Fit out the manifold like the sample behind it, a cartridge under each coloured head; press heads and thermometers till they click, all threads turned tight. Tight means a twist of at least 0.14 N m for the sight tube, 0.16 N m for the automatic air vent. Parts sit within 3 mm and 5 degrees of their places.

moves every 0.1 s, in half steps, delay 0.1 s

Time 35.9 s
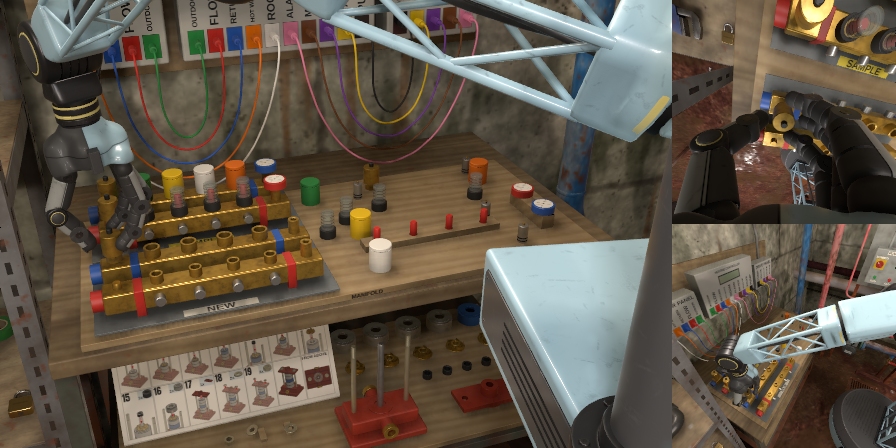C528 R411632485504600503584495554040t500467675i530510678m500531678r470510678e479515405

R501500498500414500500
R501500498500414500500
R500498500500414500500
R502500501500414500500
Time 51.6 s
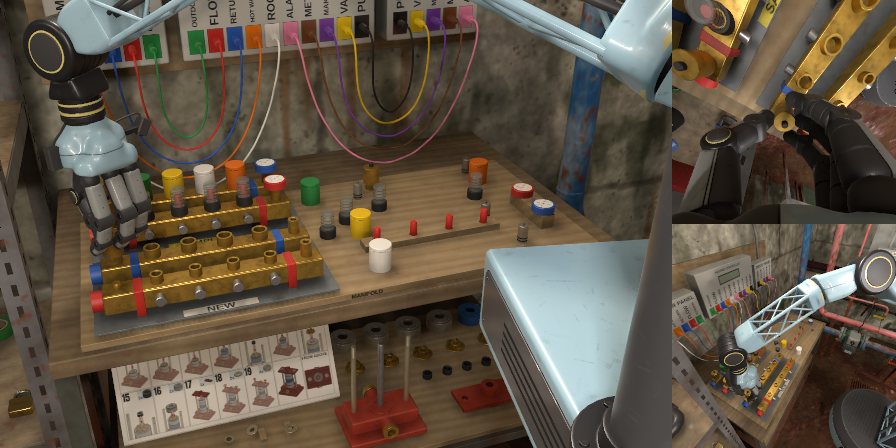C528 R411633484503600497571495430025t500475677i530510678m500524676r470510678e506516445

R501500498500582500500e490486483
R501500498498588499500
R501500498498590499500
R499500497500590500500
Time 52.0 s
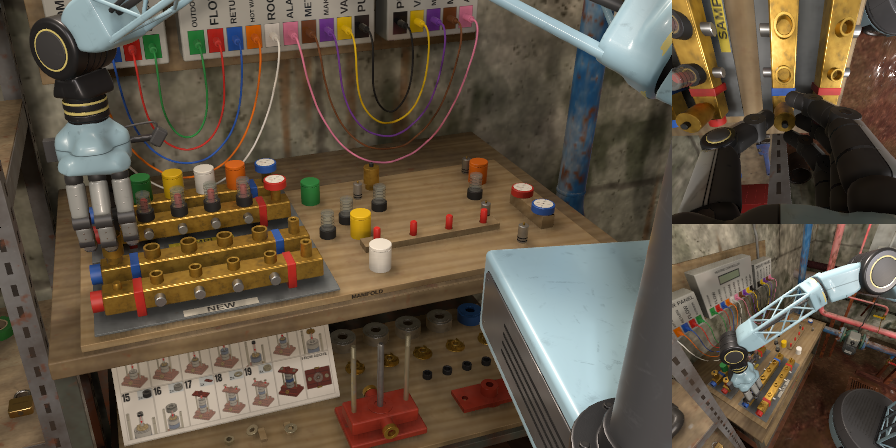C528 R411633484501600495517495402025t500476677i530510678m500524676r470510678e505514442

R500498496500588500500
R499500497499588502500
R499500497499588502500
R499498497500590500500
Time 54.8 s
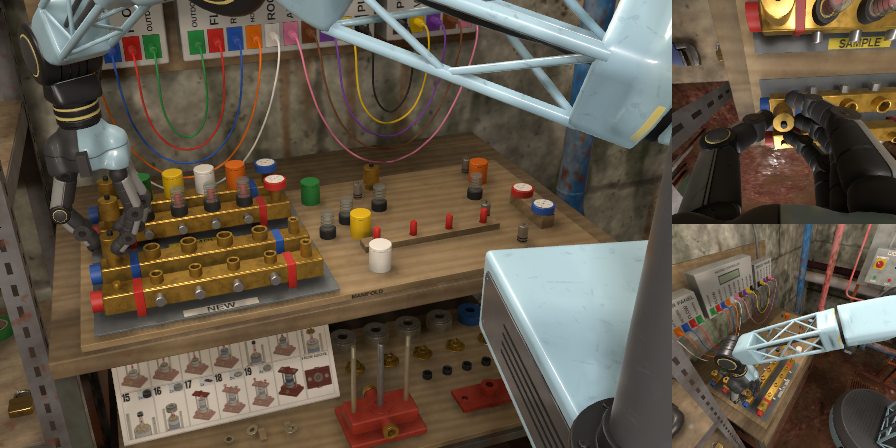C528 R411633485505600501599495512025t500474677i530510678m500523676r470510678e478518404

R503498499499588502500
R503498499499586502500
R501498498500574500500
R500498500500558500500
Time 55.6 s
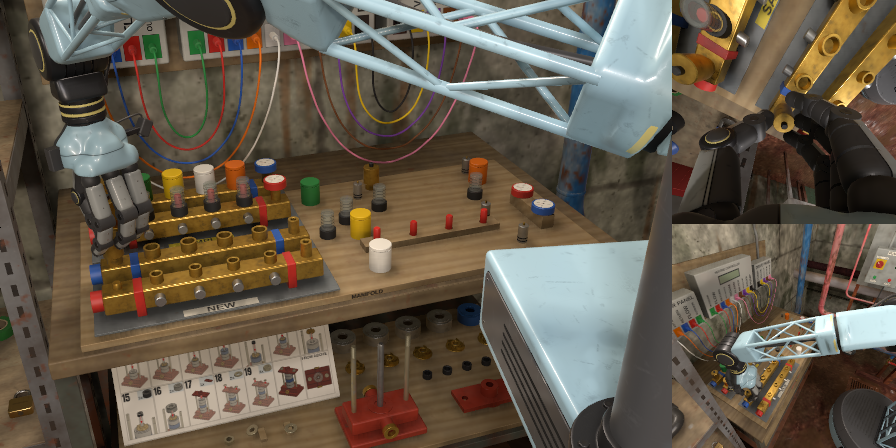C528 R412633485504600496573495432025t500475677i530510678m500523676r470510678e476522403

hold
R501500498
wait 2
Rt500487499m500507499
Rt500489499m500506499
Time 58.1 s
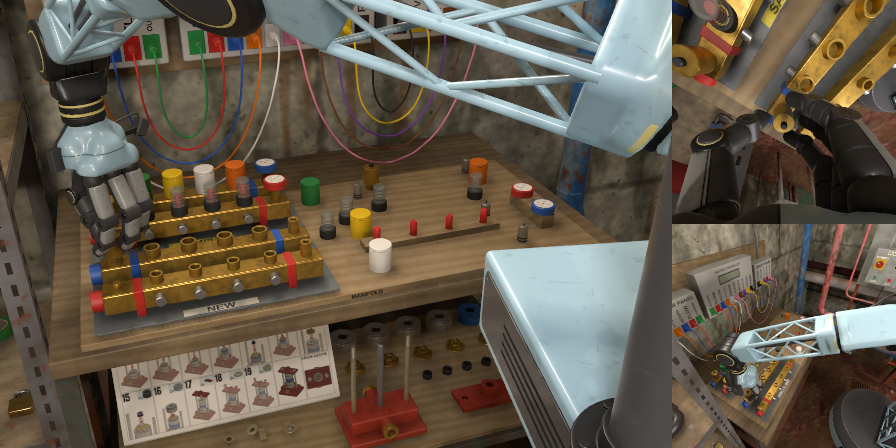C528 R412633485505600497581494442041t500467676i530510678m500531678r470510678e476522403

R501500498500418500500
R500500500500414500500
R500500500500414500500
R500498500500422500500
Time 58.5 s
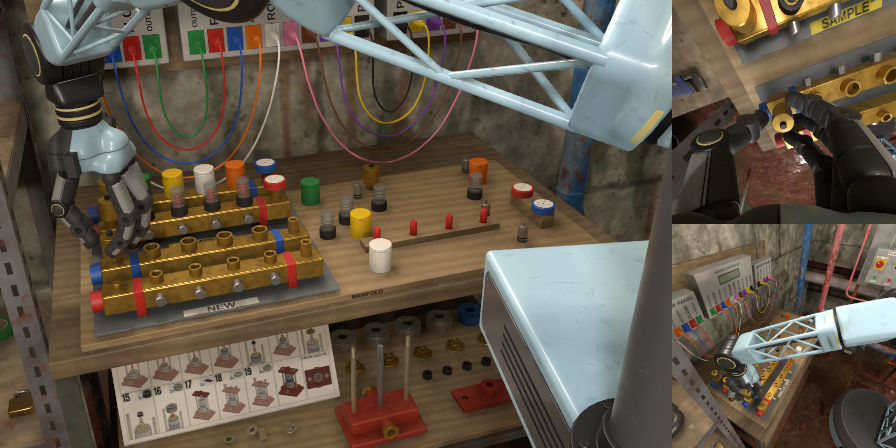C528 R412634485506600499599494491041t500467676i530510678m500531678r470510678e478519405

R500498500500434500500e504488500
R500498500500458500500
R501500498500482500500
hold
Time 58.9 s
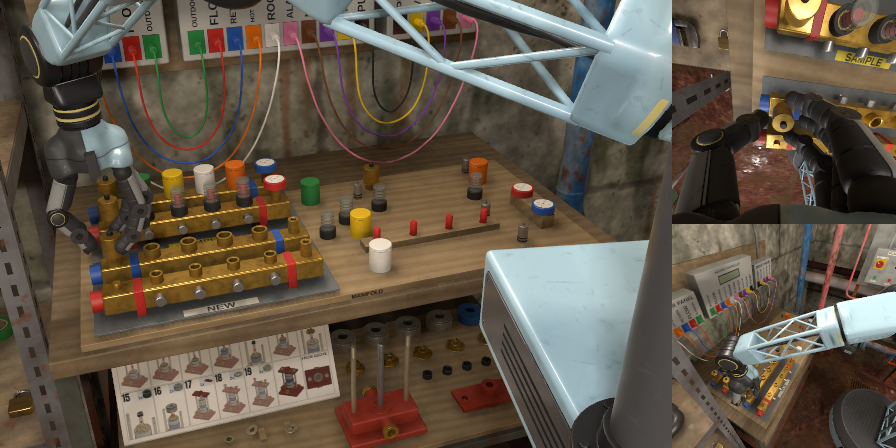C528 R411633485505600502592495540041t500467676i530510678m500531678r470510678e479516405

hold
Rt500502500m500498500
Rt500508500m500491500
Rm500487496
Rm500487496
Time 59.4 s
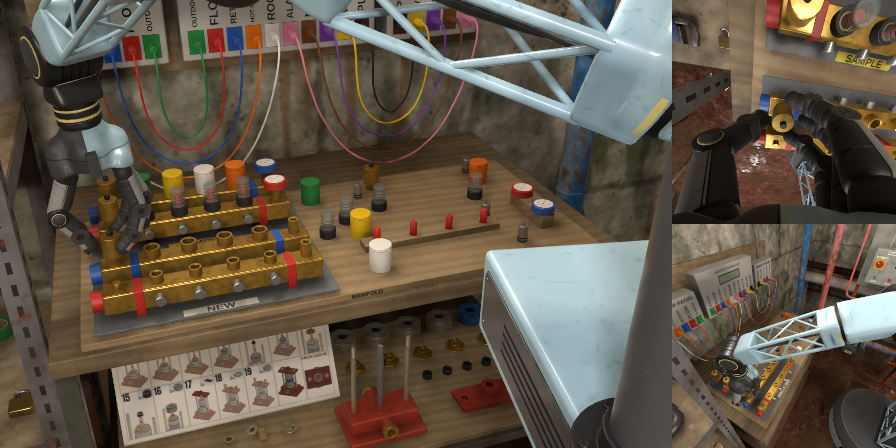C528 R411634485505600502591495540036t500469676i530510678m500529678r470510678e479516405

Rt500505500m500487496
R500498500t500508499m500487496
Rt500510498
Rt500513497m500488495
Rt500514495
Rt500515494
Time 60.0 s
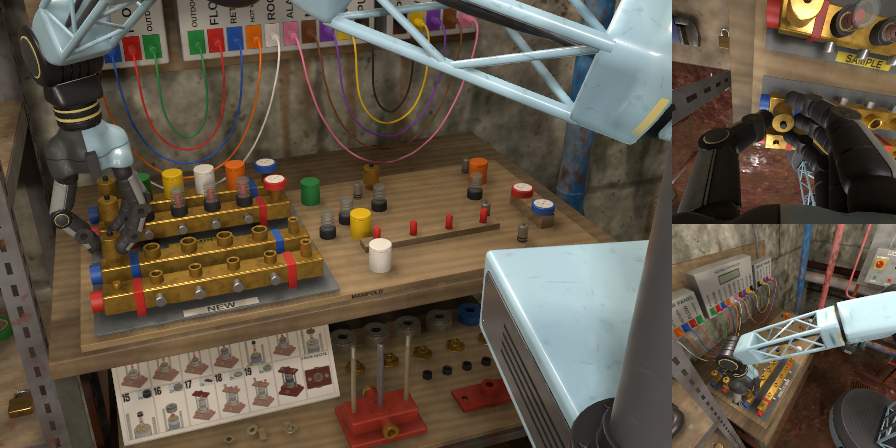C528 R411633485505600502591495540025t500474677i530510678m500522677r470510678e479516405

Rt500516493
hold
hold
R504498501500516500500t500503499i500540508m500497500r500539507
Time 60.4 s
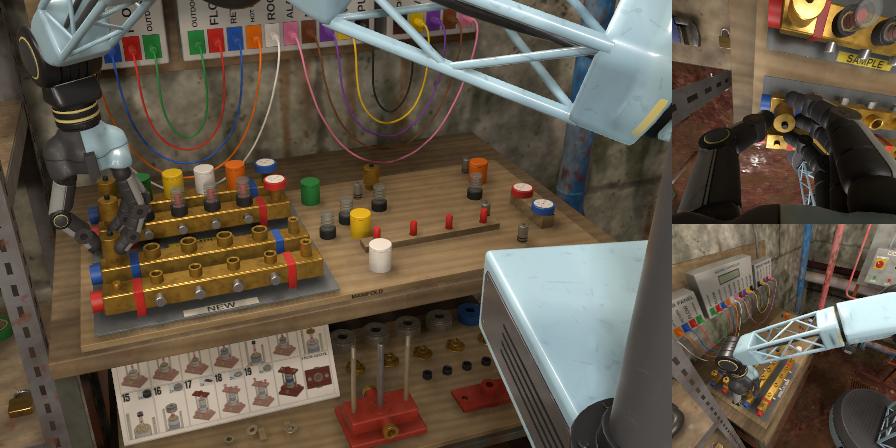C528 R411634485505600502591495540025t500476676i530510678m500524677r470510678e479516405

R502498501500532500500t500512496i500609484m500484496r500609483
R503498499500542500500t500520492i500596486m500472489r500596486
R503498499500550500500t500524490i500555484m500468485r500555484
R500498500499552502500i500508495m500468486r500506497
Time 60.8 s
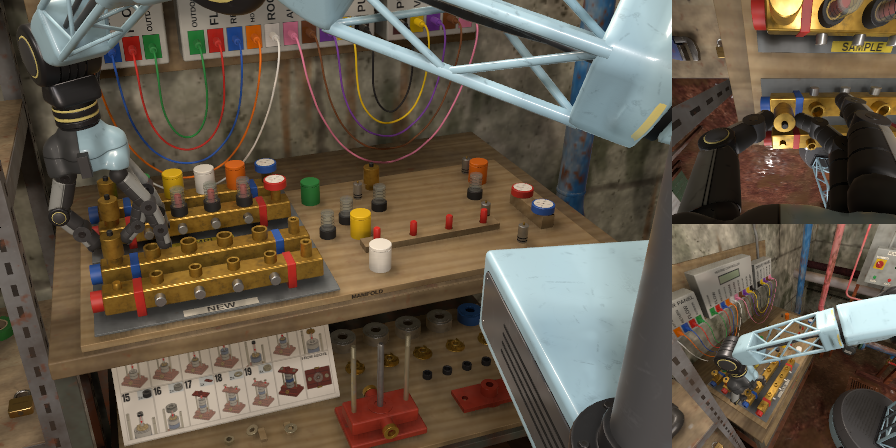C528 R411634485506600501598494521024t500475676i530596677m500523677r470596677e478518405

R502498501499548502500i500498501
R503498499500530500500i500495503r500492504
Ri500494503
hold
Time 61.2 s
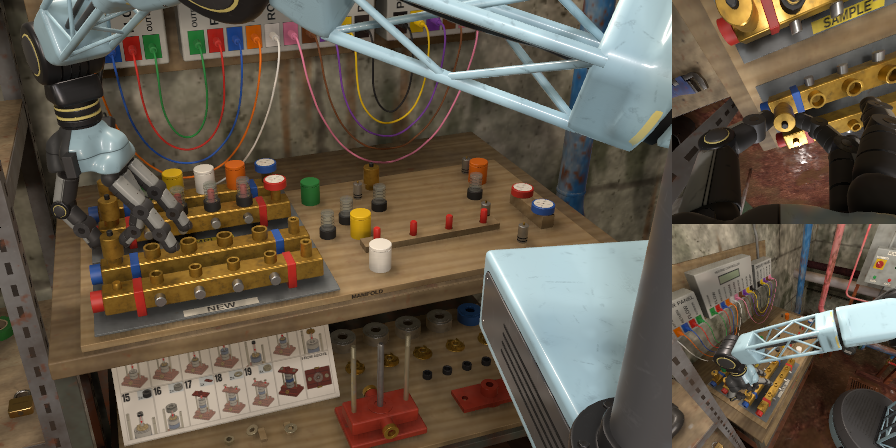C528 R411634485505600499599495490024t500476676i530605672m500523677r470601673e478519404

Ri500496502r500497502
Rt500518493i500498501m500476490r500498501
R503496499t500506498i500501500m500491497r500499500
Rt500499500i500502499m500500501r500501499
Rm500501500
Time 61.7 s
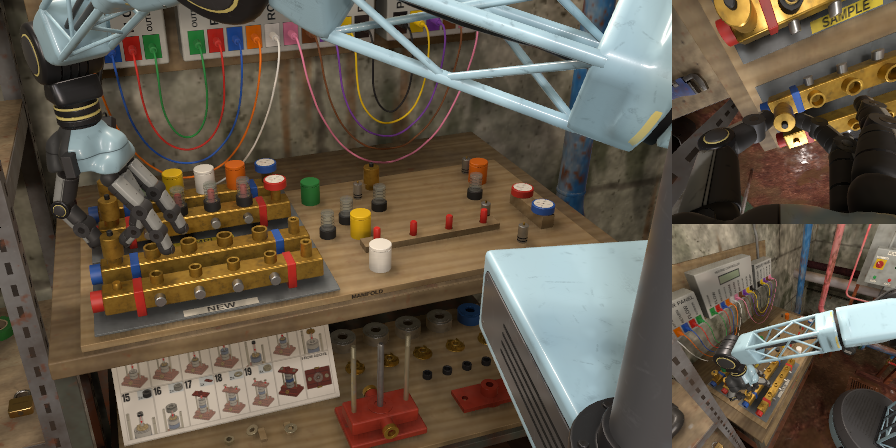C528 R411633485505600499599495490025t500475676i530599675m500524677r470596676e478519404

hold
R500496500t500500499m500501499
R500494500t500498499m500502499
R502486501t500492500i500508495m500507500r500510495
R502478501t500488500i500516490m500511501r500518490
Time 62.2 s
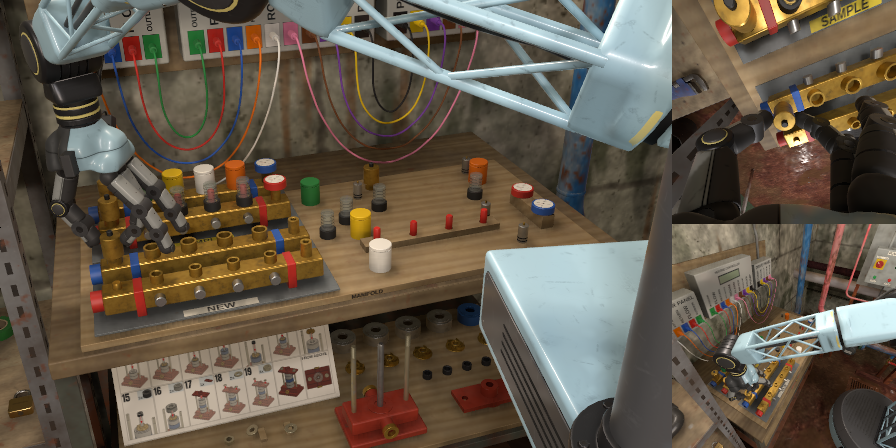C528 R411633484505600499599495489030t500473676i530600674m500526677r470597675e478519404

R505464504500496500500t500488500i500516489m500511501r500520488
R512458509500488500500t500492500i500515489r500515489
R530468523500470500500i500510492r500511492
R549486539500452500500i500507494r500507494
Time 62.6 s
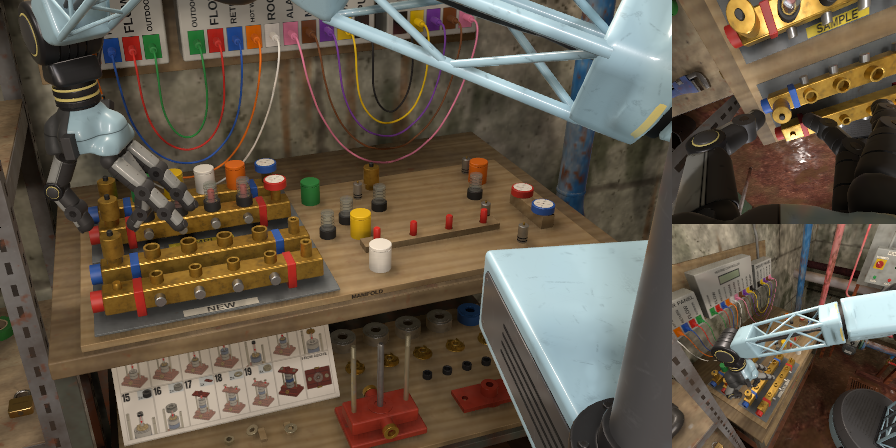C528 R412626486505600500600495493052t500461676i530617663m500537678r470617663e479514404

R564498551500438500500i500504497r500505496e538458545
R570498558500430500500e550452559
R571496558500426500500i500501499e551458557
R571498558500426500500e547466549
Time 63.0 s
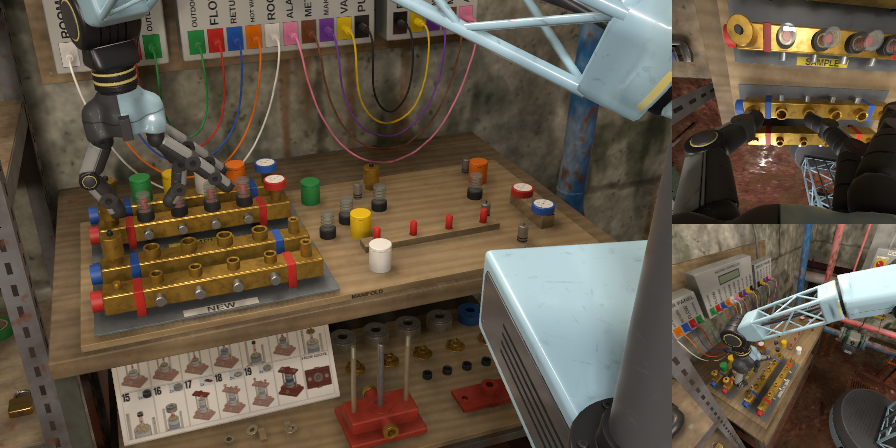C528 R425624496505600502593495537055t500460676i530625657m500538678r470624657e487505413

R571500558500426500500
R573498559500426500500i500504497
R573498559500426500500
R571498558500426500500i500504497
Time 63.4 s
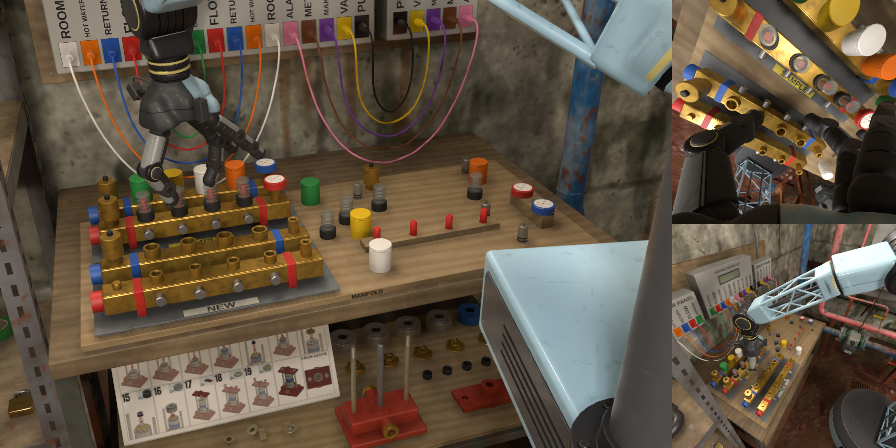C528 R440624509503600504558495581055t500460676i530621660m500538678r470625657e498498424

R573500559501426498500i500501499
R573500561500426500500
R573498561500424500500
R574498562500424500500i500502498
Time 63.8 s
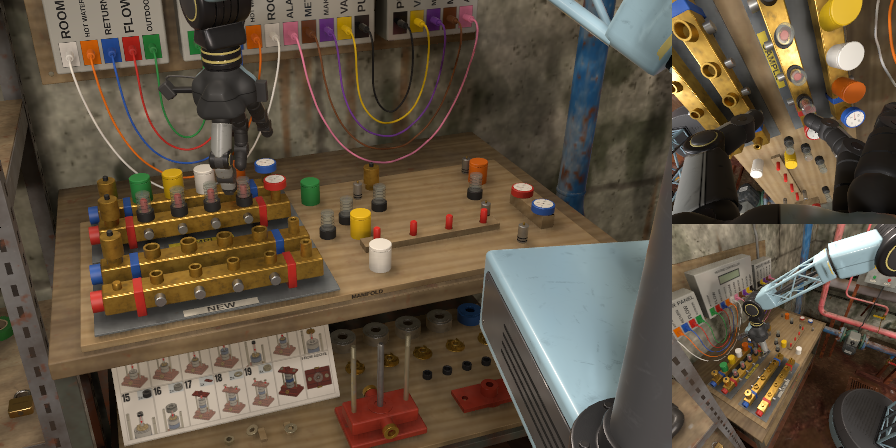C528 R456624522500600505505495600055t500460676i530624658m500538678r470625657e511495436

R573500559500426500500
R573500559500426500500
R573500559500426500500
R573500561500426500500
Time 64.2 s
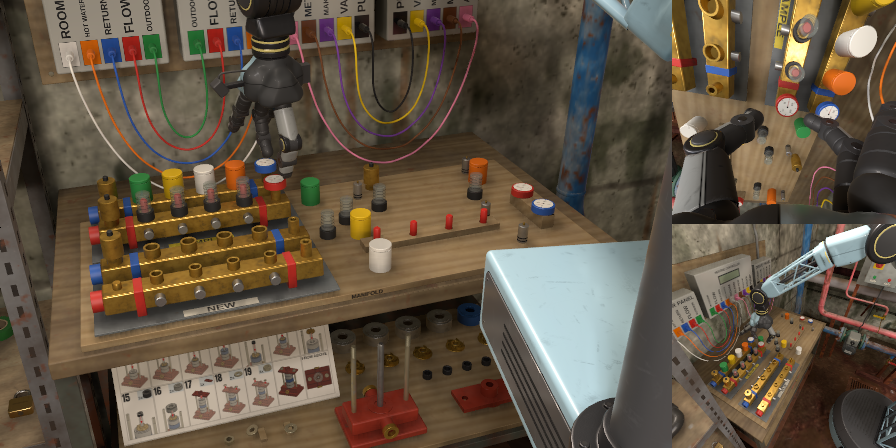C528 R471624536497600505449495586055t500460676i530623659m500538678r470625657e526494449

R573500561500426500500
R573500561500426500500
R573498561500426500500
R573504561500426500500
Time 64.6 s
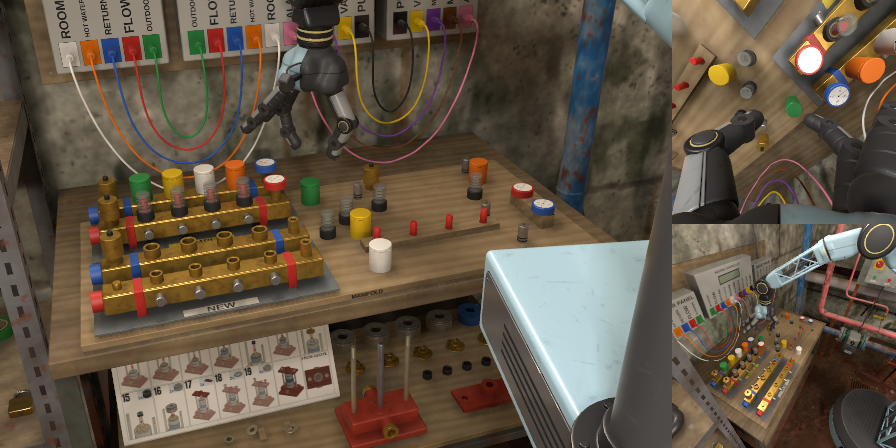C528 R485624547495600503414494551055t500460676i530623659m500538678r470625657e542498460

R573508561500426500500
R571514558500426500500
R565530554500432500500
R558550549500440500500
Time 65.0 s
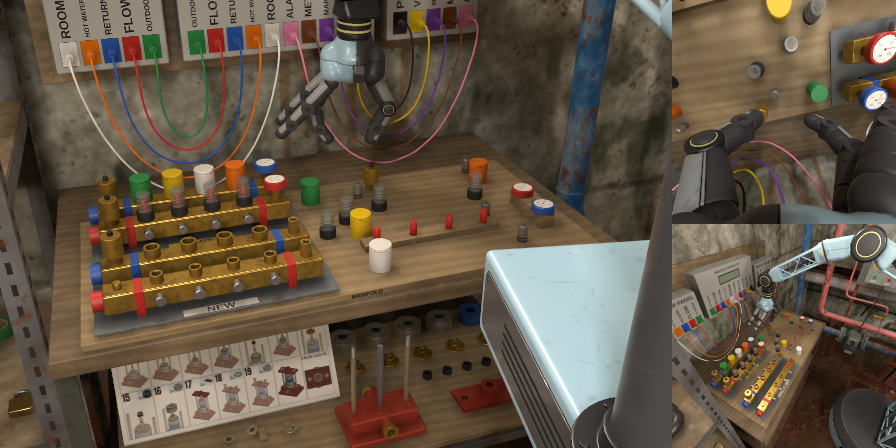C528 R503626562494600499401494489055t500460676i530623659m500538678r470625657e556508470

R538550534500458500500
R520534519502478501500
R507512505
R502504501
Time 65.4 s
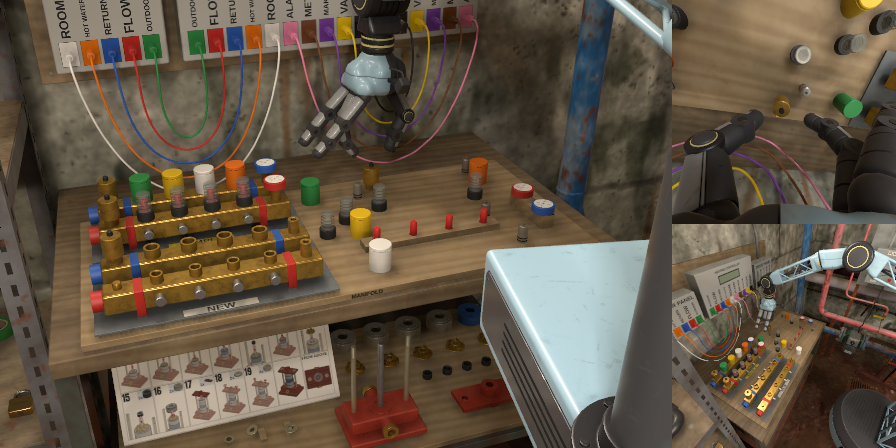C528 R511634570494600497409494458055t500460676i530623659m500538678r470625657e561520476

hold
hold
hold
R499506502t500502500i500502498m500497500
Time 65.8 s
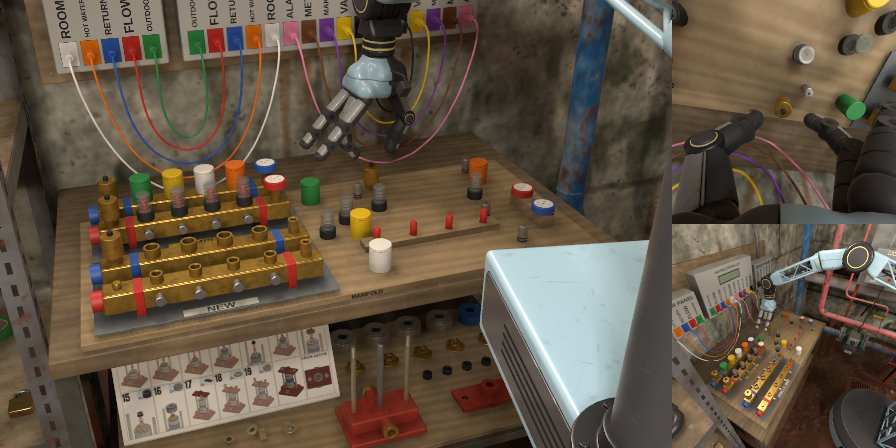C528 R512635570494600498410494457055t500460676i530623659m500538678r470625657e561520476

R499516504498500499500t500505500m500495500
R499528504
R499534504t500505500m500495500
R499534502t500505500m500495500
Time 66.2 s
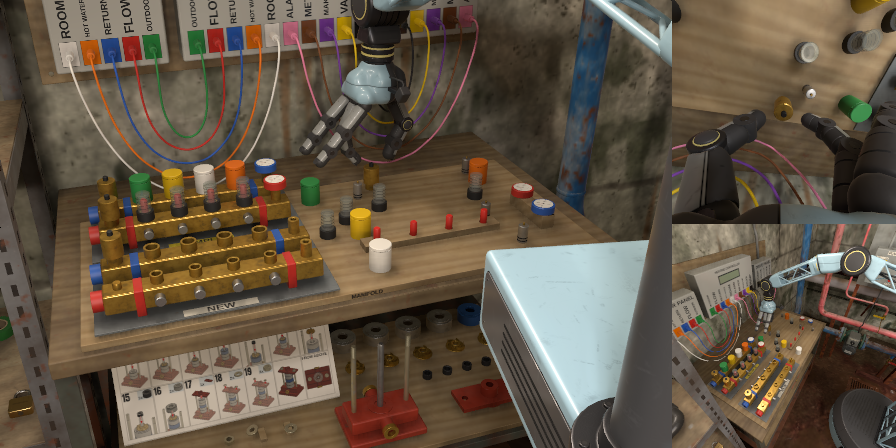C528 R511640571495600497410494457047t500464676i530622659m500534678r470625657e560524477

R499528502t500505500m500495500
R498522499t500505500m500495500
R500512500t500505500m500495500
R501504498t500505500m500496500
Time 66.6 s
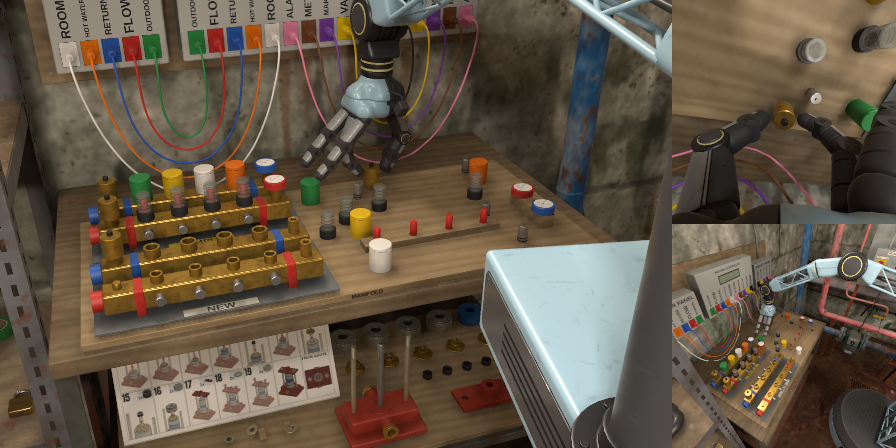C528 R511646571495600497410494457036t500469676i530622659m500528678r470625657e560529477

Rt500505500m500496500
Rt500504500m500495500
R500500500t500501500
Rt500507498i500501499m500489496r500498502
Rt500516494i500498502m500477490r500494505
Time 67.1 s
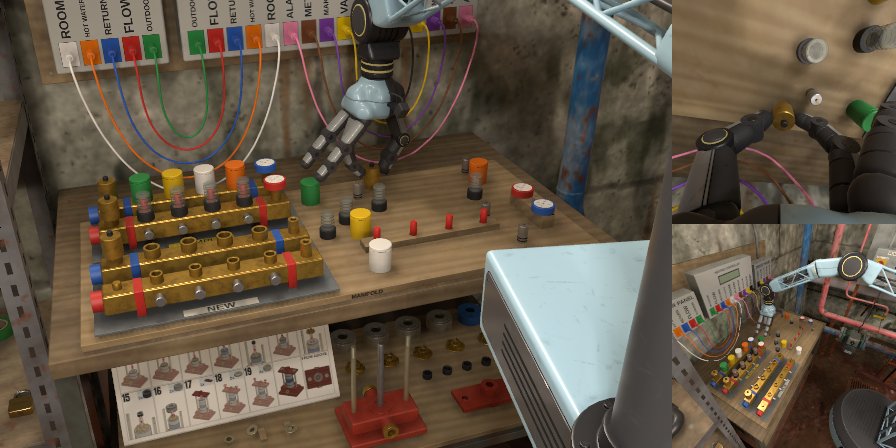C528 R511646571495600497410494457028t500473676i530622659m500524678r470625657e560529477

Rt500523491i500494505m500467485r500493506
Ri500492507m500469486r500493506
Rt500522491i500491507m500468485r500492506
Ri500493505r500492506
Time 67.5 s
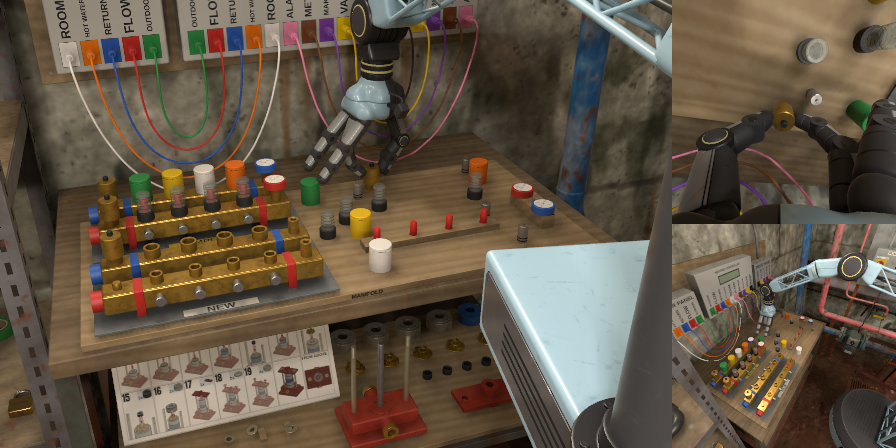C528 R511646571495600497410494457024t500474675i530616664m500522677r470618663e560529477

R500496500i500495504r500492506
R500490500r500492505
R497480497501498498500
R490456487501492498500r500498501
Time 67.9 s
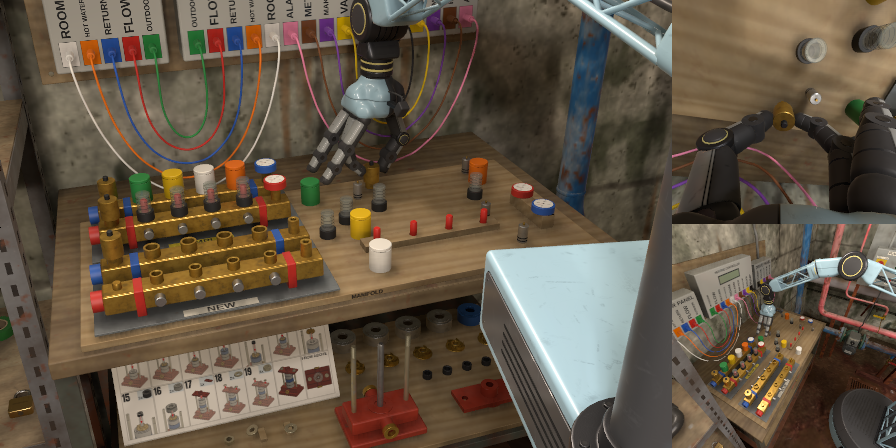C528 R511645571495600497410494457024t500475675i530608670m500522677r470607671e560529477

R476430473500484500500r500496502
R455412450500470500500r500495503
R437410430500456500500
R420426414498446499500
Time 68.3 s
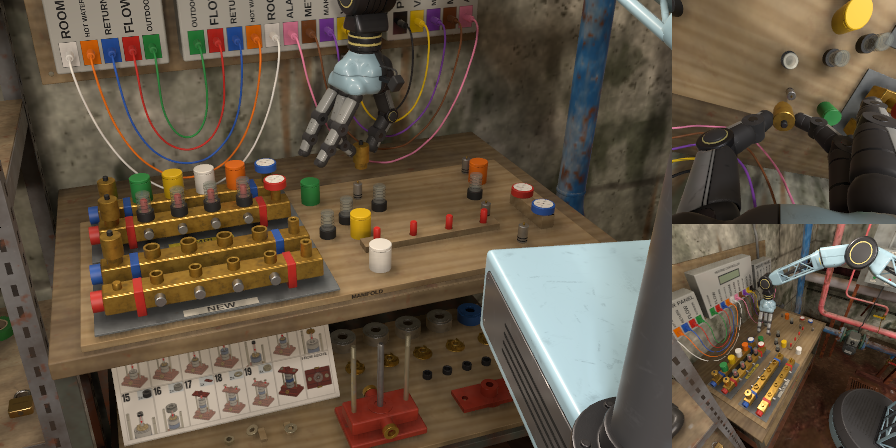C528 R504630563496600497419495442024t500475675i530606671m500522677r470602673e559516474

R415448406498440499500
R410474402498438499500
R409490399498440499500
R410498402498440499500
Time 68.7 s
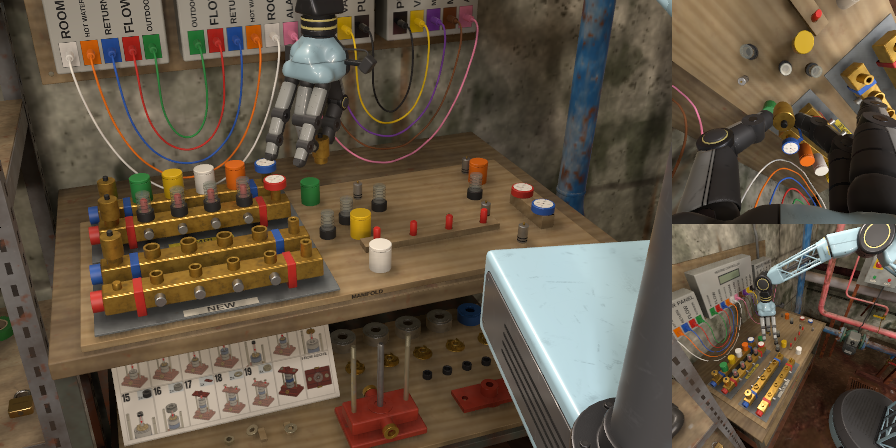C528 R485620542498600496452495412024t500475675i530606671m500522677r470601674e554500466

R410500402498438499500
R412498403497438501500
R411498400497440501500
R412500403500440500500
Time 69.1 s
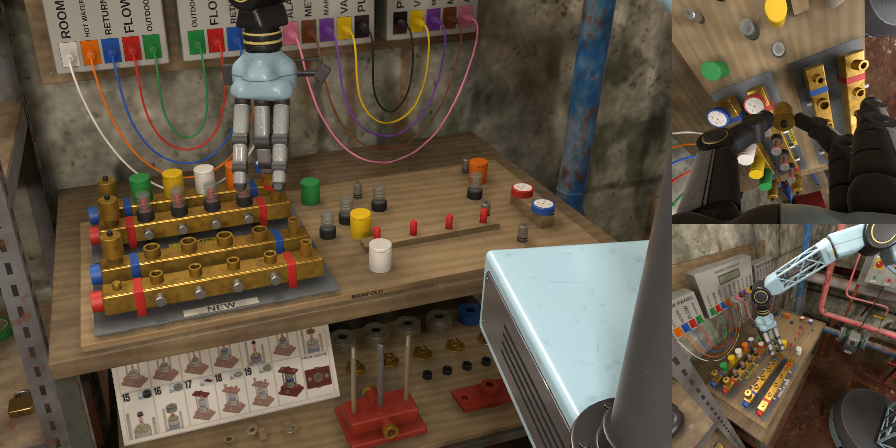C528 R468620523500600495492495400024t500475675i530606671m500522677r470601674e547496461

R410500402500440500500
R410498402497440501500
R412500401498440499500
R412500403500440500500
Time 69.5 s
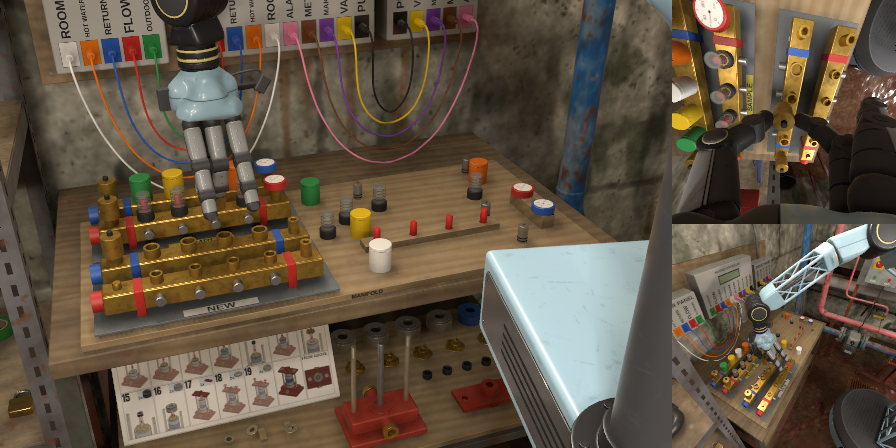C528 R446620499503600495543494410024t500475675i530606671m500522677r470601674e537496456

R410500402499440502500
R413500405499440502500
R418506409500444500500
R430524421500454500500
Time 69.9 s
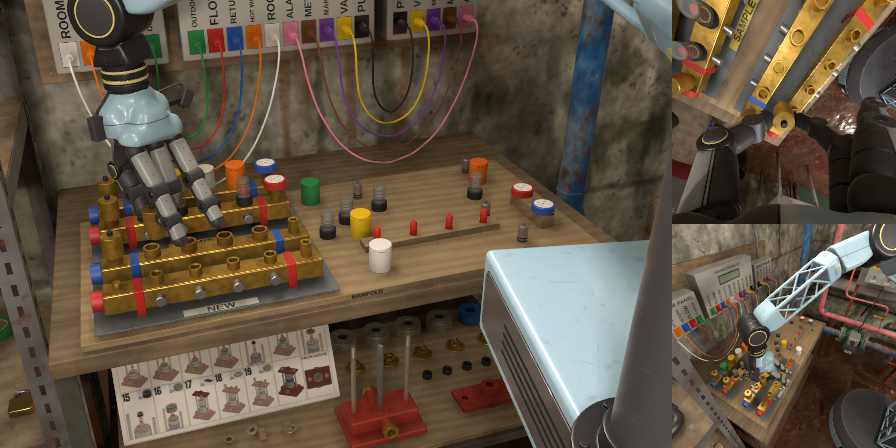C528 R427620477504600497579495438024t500475675i530606671m500522677r470601674e525499451

R448542441499464502500
R470536467499478502500
R487524484499490502500
R496510494
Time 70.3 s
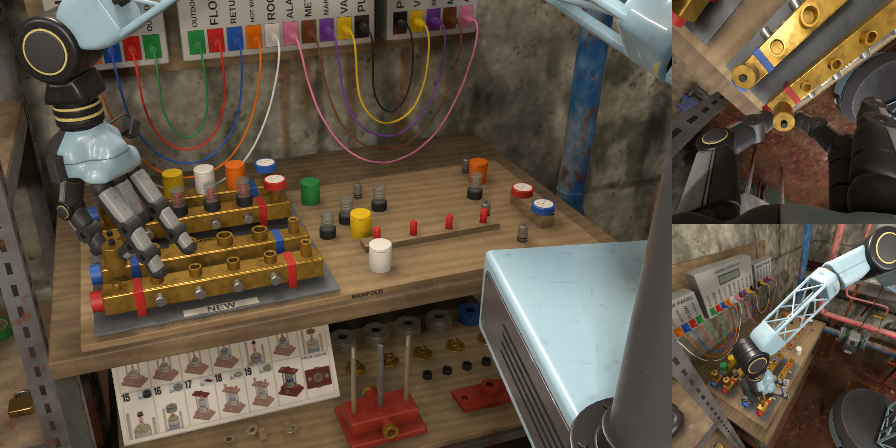C528 R417628466505600498591494458024t500475675i530606671m500522677r470600674e515505448

hold
R502500501500500500500
hold
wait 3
R500502500
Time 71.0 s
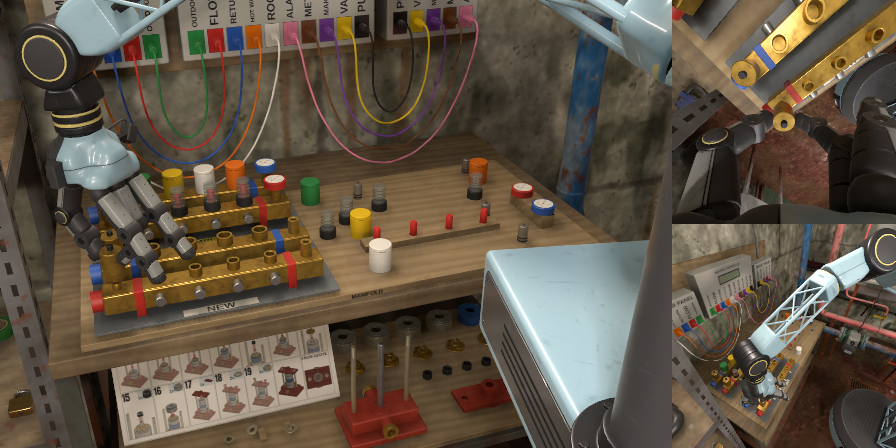C528 R417629466505600498591495459024t500475675i530606671m500522677r470600674e515506448

R499506502
R499508502
R500508500
R501508498
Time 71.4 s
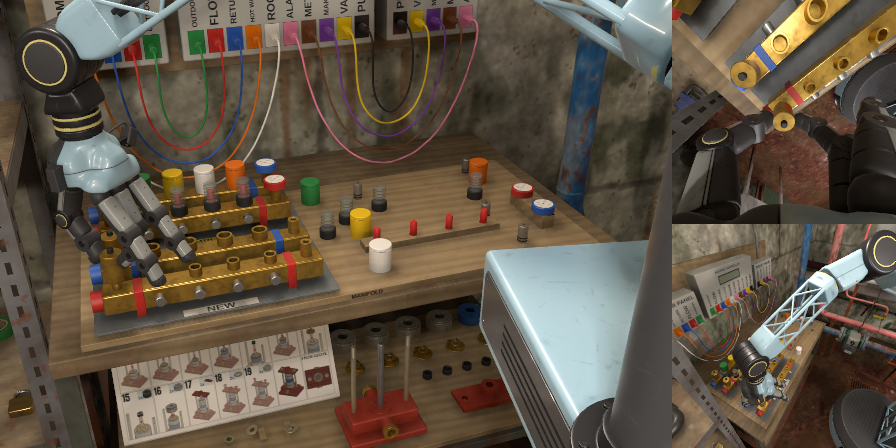C528 R417631466505600498591495459024t500475675i530606671m500522677r470600674e514507448

R503508499
R502508501
R501506503
R502498501
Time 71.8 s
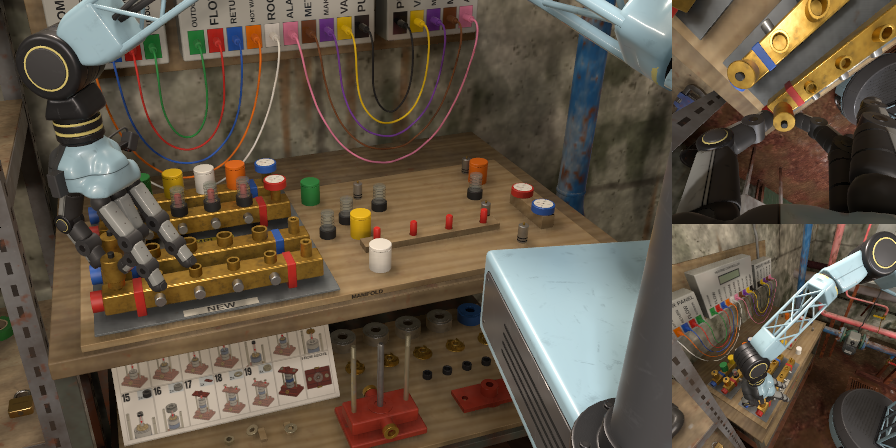C528 R417632466505600498591495459024t500475675i530606671m500522677r470600674e514508448

hold
hold
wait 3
R501498503i500504498m500468486r500499500
Ri500505496r500498501
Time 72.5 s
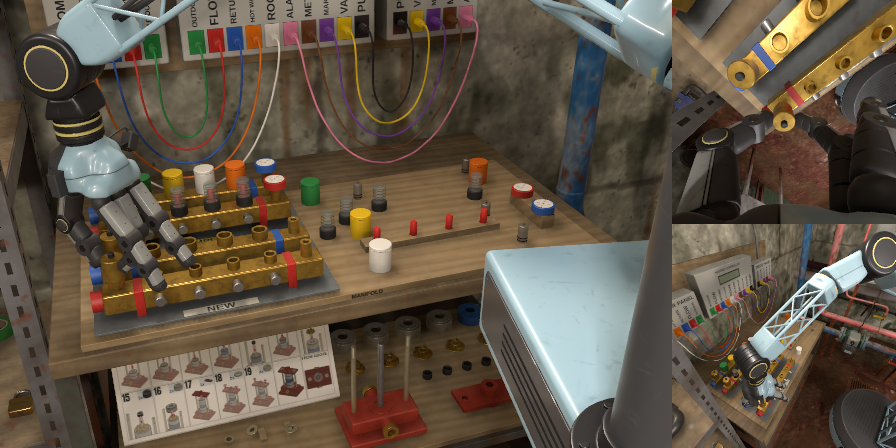C528 R417632466505600498591495459024t500475675i530606671m500522677r470600674e514508448

Ri500494503r500486506
Ri500487508r500486506
Ri500487507r500486506
Ri500486507r500486505
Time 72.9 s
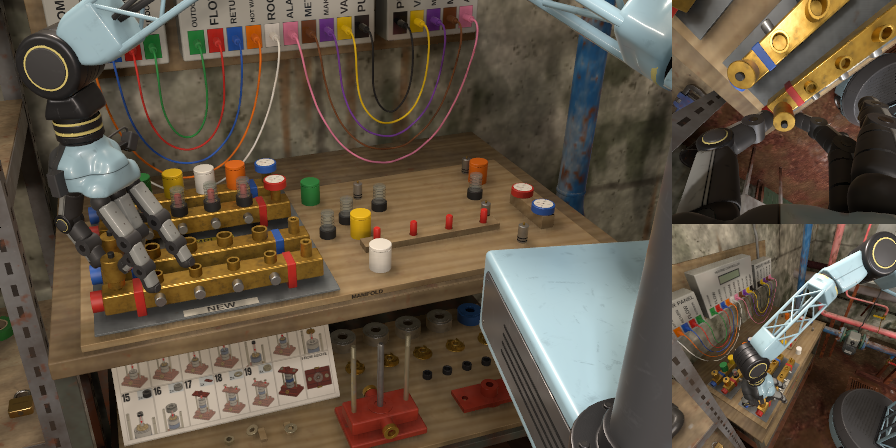C528 R417632466505600498591495459024t500475675i530601674m500522677r470588680e514508448

Ri500486507r500485504
Ri500486506r500485504
Ri500486505r500485503
Ri500485505r500485503
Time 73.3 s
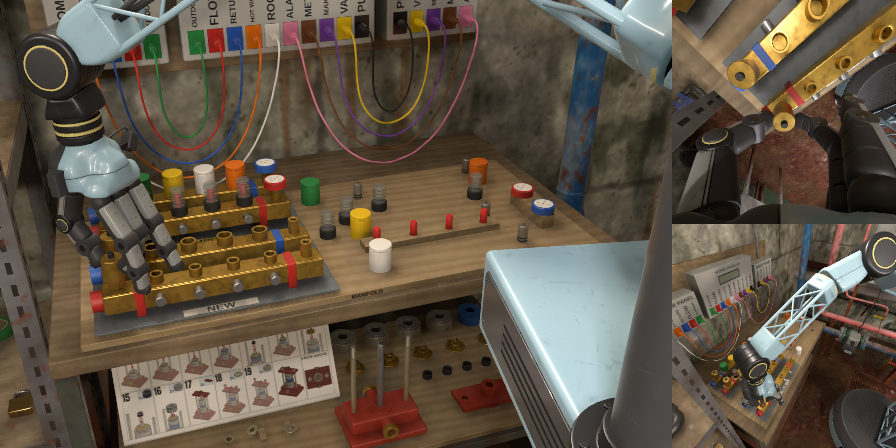C528 R417632466505600498591495459024t500475675i530583683m500522677r470572685e514508448

Ri500485504r500485502
Ri500485504r500485501
Ri500506498r500506498
Ri500506498r500498499
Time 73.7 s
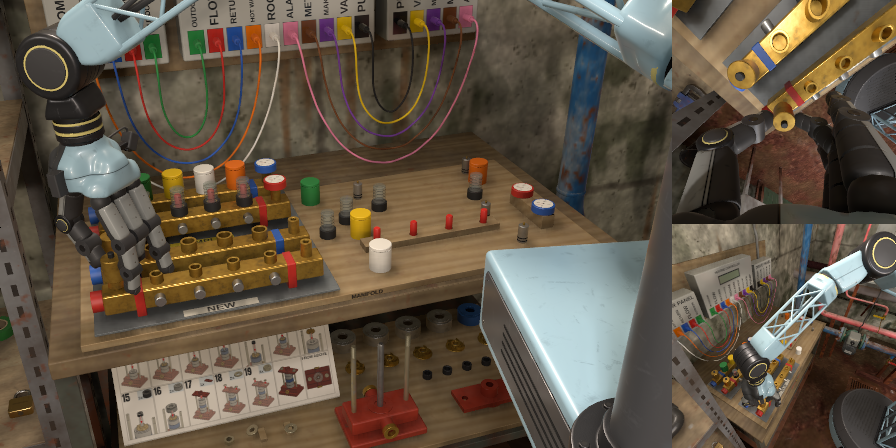C528 R417632466505600498591495459024t500475675i530565689m500522677r470554687e514508448

Ri500497500r500485500
Ri500485503r500485501
Ri500485503r500485500
Ri500485502r500485499
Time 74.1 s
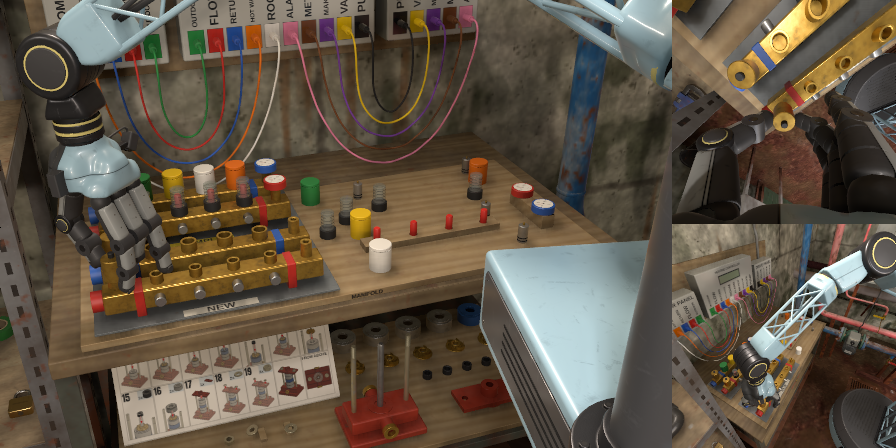C528 R417632466505600498591495459024t500475675i530562689m500522677r470545687e514508448

Ri500485501r500485499
Ri500485501r500485498
Ri500485500r500486497
Ri500485500r500486497
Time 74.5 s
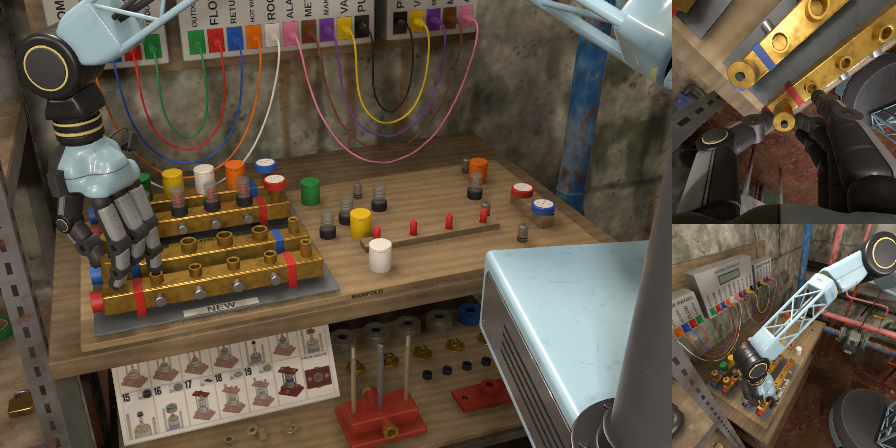C528 R417632466505600498591495459024t500475675i530544691m500522677r470528685e514508448

Ri500485499r500486496
hold
hold
Ri500506499r500499498
